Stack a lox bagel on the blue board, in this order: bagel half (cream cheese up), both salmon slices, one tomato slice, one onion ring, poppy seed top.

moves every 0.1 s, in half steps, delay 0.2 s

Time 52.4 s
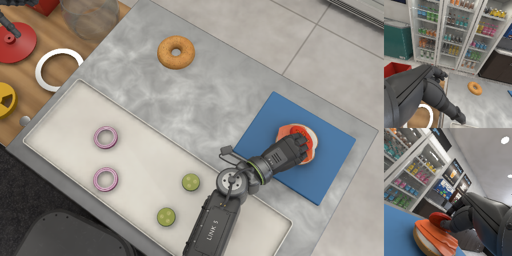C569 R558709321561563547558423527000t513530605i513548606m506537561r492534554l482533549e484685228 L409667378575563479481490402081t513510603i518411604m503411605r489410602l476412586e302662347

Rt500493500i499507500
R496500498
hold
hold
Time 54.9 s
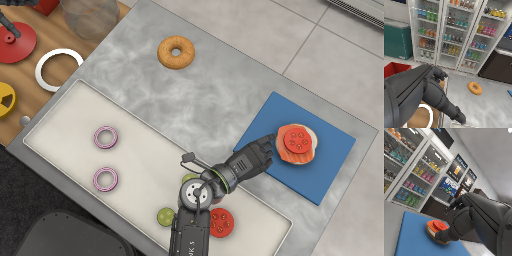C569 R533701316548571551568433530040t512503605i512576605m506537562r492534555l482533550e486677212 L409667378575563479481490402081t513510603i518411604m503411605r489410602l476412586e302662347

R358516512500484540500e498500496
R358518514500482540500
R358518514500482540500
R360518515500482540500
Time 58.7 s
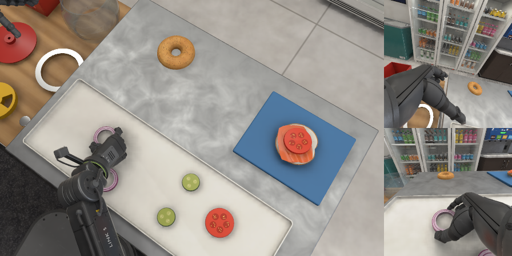C569 R443722327463576553582501557036t513507605i513573606m506537559r492534552l482533548e465699219 L409667378575563479481490402081t513510603i518411604m503411605r489410602l476412586e302662347

R514444497t500508499r499500498l500500498
R534440497
R549448497
R543464496i500492500m500500499r500501499l500501499
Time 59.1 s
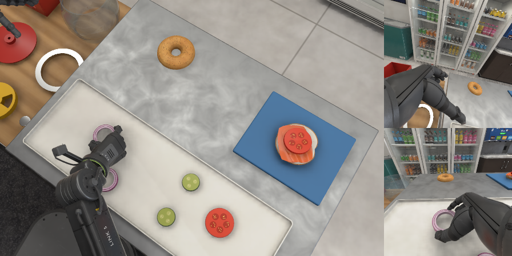C569 R444717327463576553582501557035t513508605i513573605m506537556r492534550l482533545e467698220 L409667378575563479481490402081t513510603i518411604m503411605r489410602l476412586e302662347

R526480497
hold
hold
hold
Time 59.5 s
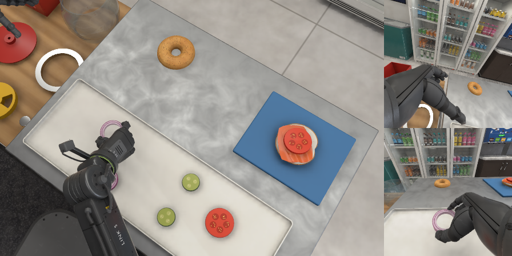C569 R450710327462576553582501557034t513508604i513573605m506537554r492535549l482534544e473694220 L409667378575563479481490402081t513510603i518411604m503411605r489410602l476412586e302662347

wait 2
R500502498
hold
R502504498
hold
R500502498
hold
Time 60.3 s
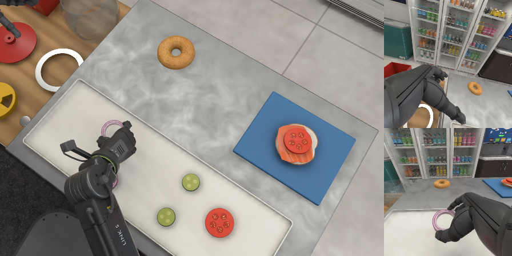C569 R451710327462576553582501557034t513508604i512573605m506537554r492535549l482534544e473694220 L409667378575563479481490402081t513510603i518411604m503411605r489410602l476412586e302662347

hold
R530496497500504500500
R565490494502508500500
R603484492502514500500e546450476
R628480490504518500500e553440473
R640478489504520500500e553434473
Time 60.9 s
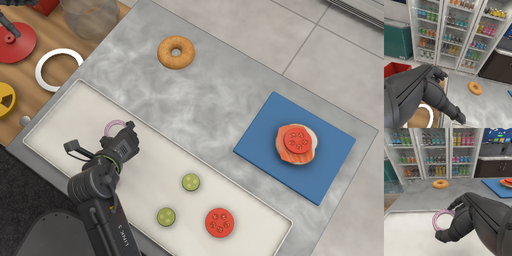C569 R454710327463576553583501556034t513508604i512573605m506537554r492535549l482534544e475692219 L409667378575563479481490402081t513510603i518411604m503411605r489410602l476412586e302662347

R646478490504520500500e549434475
R648478490502520500500e542438478
R648480488502522498500e538440484
R650480488502522498500
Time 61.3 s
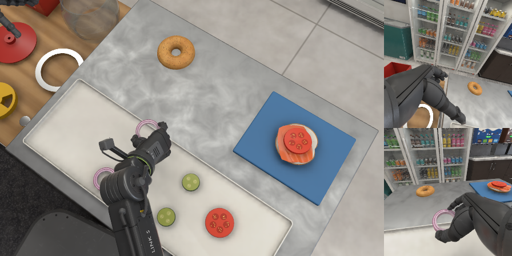C569 R475706326468575558588500548034t513508604i512573605m506537554r492535549l482534544e483683215 L409667378575563479481490402081t513510603i518411604m503411605r489410602l476412586e302662347

R650482488504522498500
R650484490504522500500
R650488490504522500500
R648490490504522500500
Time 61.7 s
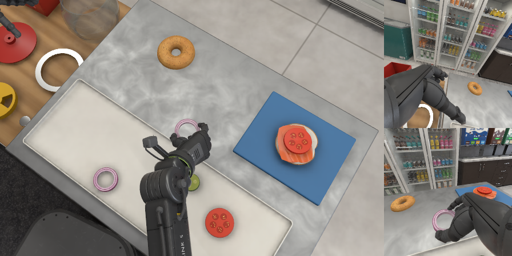C569 R498703325474574562592500538034t513508604i512573605m506537554r492535549l482534544e488674213 L409667378575563479481490402081t513510603i518411604m503411605r489410602l476412586e302662347

R650492490502522498500e522472520
R648496488502522498500
R650500488502522500500
R650504488502522500500
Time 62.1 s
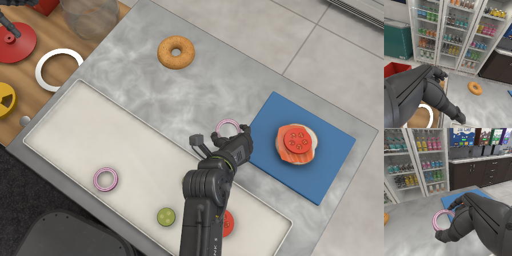C569 R521702324481573566596500528034t513508604i512573605m506537554r492535549l482534544e491670214 L409667378575563479481490402081t513510603i518411604m503411605r489410602l476412586e302662347

R648510490504522500500
R634522491502520498500
R615532493502518498500
R581544494
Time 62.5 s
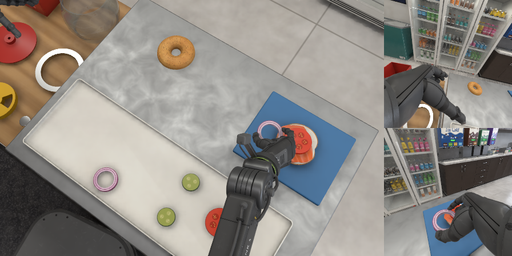C569 R545701322488572569599500517034t513508604i512573605m506537554r492535549l482534544e494668220 L409667378575563479481490402081t513510603i518411604m503411605r489410602l476412586e302662347

R547550496500508498500
R518546498
R504538500t500505500i500495500
Rt500502500i500498500
